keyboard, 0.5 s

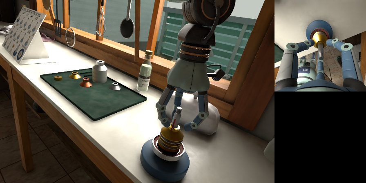R 133 218 346, 3 100 -3, -13 -3 -99, 38, tips 0 -27 146, 23 14 147, -23 13 146. Base. Camera 351, 7 41 91, 99 -16 0

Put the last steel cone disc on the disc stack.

> a18 r66 w41 i1 q2 l5
